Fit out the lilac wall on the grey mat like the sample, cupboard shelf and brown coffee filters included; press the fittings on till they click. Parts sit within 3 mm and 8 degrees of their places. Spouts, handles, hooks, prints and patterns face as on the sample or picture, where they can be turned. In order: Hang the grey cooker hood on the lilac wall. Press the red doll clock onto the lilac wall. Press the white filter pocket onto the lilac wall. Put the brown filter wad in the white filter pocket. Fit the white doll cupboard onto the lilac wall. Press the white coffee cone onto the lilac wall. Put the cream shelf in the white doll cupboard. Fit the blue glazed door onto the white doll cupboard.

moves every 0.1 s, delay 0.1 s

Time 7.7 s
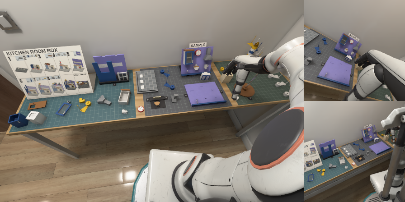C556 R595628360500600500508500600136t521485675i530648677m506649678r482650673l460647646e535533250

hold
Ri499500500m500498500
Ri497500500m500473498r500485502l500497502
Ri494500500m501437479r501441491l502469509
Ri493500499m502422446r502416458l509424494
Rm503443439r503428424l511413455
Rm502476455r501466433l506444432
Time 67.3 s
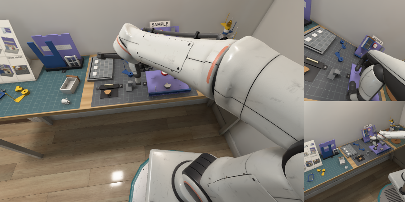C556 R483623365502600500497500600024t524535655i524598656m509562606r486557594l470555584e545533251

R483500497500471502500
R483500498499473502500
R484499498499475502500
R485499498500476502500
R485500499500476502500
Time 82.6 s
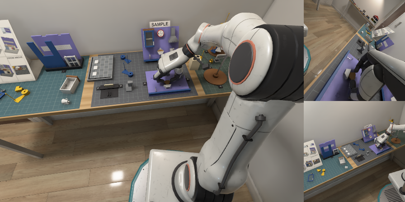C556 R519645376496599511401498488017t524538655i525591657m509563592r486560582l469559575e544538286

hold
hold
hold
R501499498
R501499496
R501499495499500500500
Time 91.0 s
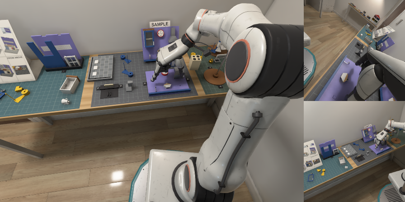C556 R519634376500600500401500486094t522487675i522642678m509562606r486557594l470555585e543538288

R473468498t499513500i499493498
R457478497500501500500t499513500i499493499
R445491496500502500500t500514500i500489499
R439498496500502501500t500513500i500487500
R439499496501503501500t500504500i500487500
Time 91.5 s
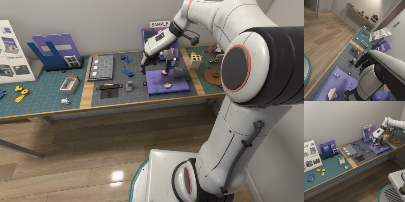C556 R498622375501600499401501489058t521514676i521624678m509562606r486557594l470555585e538537284

R440500496501503501500t500503500i500494500
R438500496501503502500t500499500i500499500
R439499496501504502500t500504500i500497500m500500498r500501498l500501499
R441499496501504502500t500501500i500498500m499500500r500501500l500501500
R440499496502504502500t500502500i500497500m500500499
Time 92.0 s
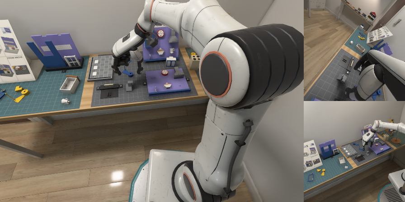C556 R467622373502600499400501494049t521518676i521615678m509562606r486557594l470555584e532538285

R439499497502504502500t500506500i500493500m500500497r500500497l500500498
R440499497501504502500t500501500i500500501m500500501r500499500l500499500
R440500497501504502500t500499500i500501500m500500501
R439500496501504502500r500500502
R438499496501504502500
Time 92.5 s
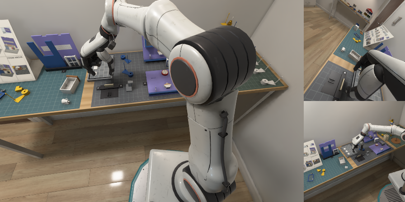C556 R430622371501600499400501502045t522521676i521612678m509562605r486557593l470555584e517543292

R439499497502503502500
R440499497502503502500
R442500497
R447502497501502502500
R461509498
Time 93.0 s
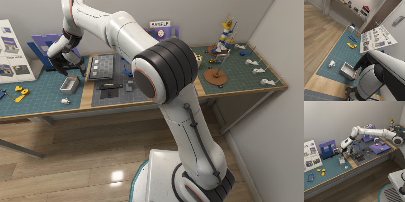C556 R401622369501600499400501506046t521520676i521613678m509562605r486557594l470555584e504552297

R473515498
R487516500
R496513500
R501507500
R502502500
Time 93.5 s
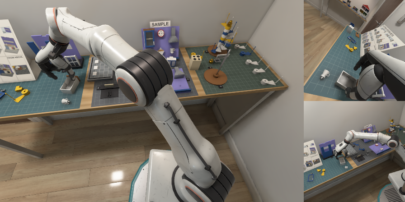C556 R387629369500600500400500508046t521520676i521613678m509562605r486557594l470555584e496559300

hold
hold
R501502500
R501506500
R501511501
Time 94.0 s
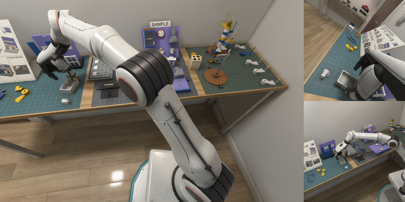C556 R388630369500600500400499508046t521520676i521613678m509562605r486557594l470555584e496559300

R500514501
R500514501500501500500
R501512500
R501510499500500500500
R501510499
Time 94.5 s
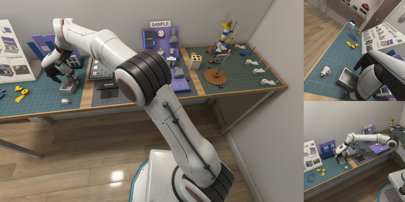C556 R387637370500600500400500509046t521520676i521613678m509562605r486557594l470555584e495560301

R501508499
R501505499
hold
hold
hold
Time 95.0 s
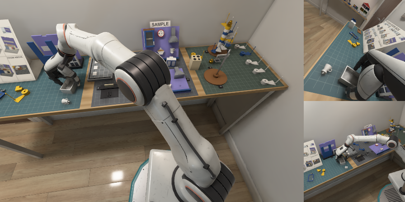C556 R387641370500600500400500508046t521520676i521613678m509562605r486557594l470555584e495560302

hold
hold
R501498499
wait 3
Rt500507500i500495500
hold
Ri500495500
Rt500504500i500495500
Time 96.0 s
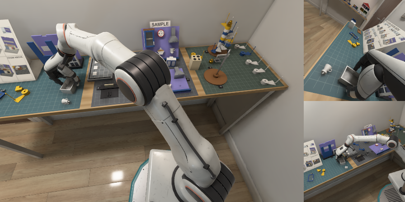C556 R387641370500600500400500508039t521525676i521609678m509562605r486557594l470555584e495560302

Rt500504500i500495500
Ri500495500
Rt500504500i500495500
Rt500499500i500499500
Rt501510498i501490498m500500498r500500498l501501499
Rt502522495i503479495m500500495r500500496l501501497
Rt503532492i504470492r500500496l501501496
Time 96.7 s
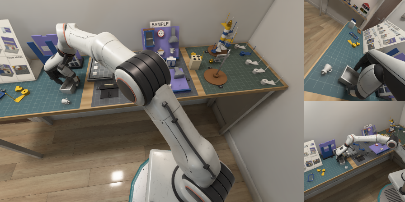C556 R387641370500600500400500508030t522530676i522602678m509562603r486557592l470556583e495560302

Rt502530493m500500495r500500496l501501496
Rt502530493i503470492m500500496r500500496l501501496
Rm500500496r500500496
Rm500500496r500501496l500501497
Rm500500496r500501496l500501497
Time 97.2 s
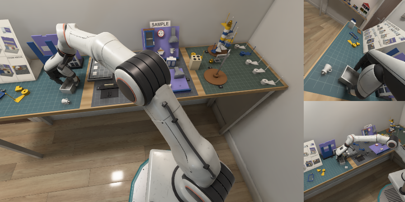C556 R387641370500600500400500508029t522531676i521602677m509562596r486557586l470557577e495560302

Rm500500496r499501496l500501497
R501494499m500500496r499501496l500501497
R501487499
R503474500m500501497r500502498l500501498
R508461500
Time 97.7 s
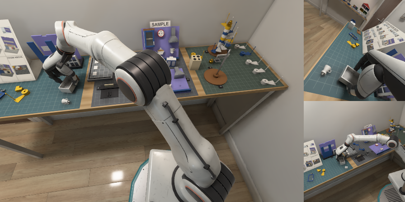C556 R388636370500600500400500508029t522531676i521602677m509562590r486559581l469559573e496559301

R520456502
R535461505500499500500m500501499r499502499
R548474507500498500500
R557486508500497499500
R560496508499497499500
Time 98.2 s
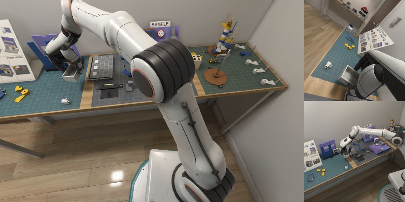C556 R408619373499600501400499506030t522531676i521602677m509564589r485561580l469559572e508549297

R559499508499496499500
R561499508499496499500
R560500508499496499500
R560500508499495498500
R561500508499495498500
